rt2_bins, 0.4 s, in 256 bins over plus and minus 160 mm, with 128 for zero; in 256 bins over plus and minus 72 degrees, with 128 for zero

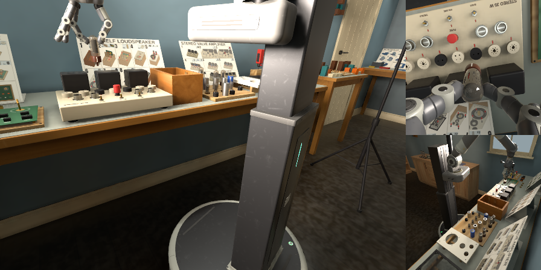R 571 227 1084, -1 -1 -100, 49 87 -1, 24, tips 0 -26 175, 30 105 172, 0 21 178, -30 94 176. Base. Camera -289 625 1086, 57 -71 -41, -77 -64 4

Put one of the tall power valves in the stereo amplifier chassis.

0 133 174 84 128 128 134 240 128 128 128 128 128 128 128 128 128 128 128 128 128 128 128
